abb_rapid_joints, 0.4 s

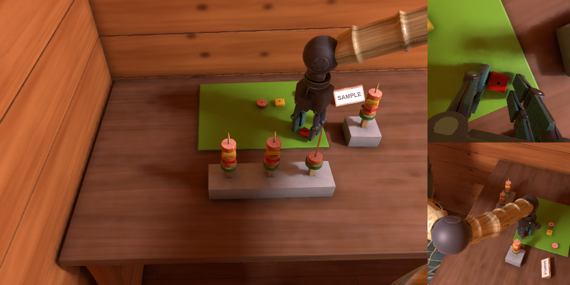R joints 113 49 48 108 98 62 -63, 711 -286 35, 1 0 -100, -91 -42 0, 41. Torso joints 656. Base. Camera 128 192 725, 66 -23 -72, -36 -93 -4
MoveAbsJ [113.1,49.0,47.6,107.7,97.6,62.5,-63.4], vmax, fine, tool0;
g_MoveTo 40.7;
Set_torso [656.2];
Set_base [0.0,0.0,0.0];

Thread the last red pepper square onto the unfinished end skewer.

MoveAbsJ [112.5,48.9,47.4,107.6,97.0,61.8,-63.2], vmax, fine, tool0;
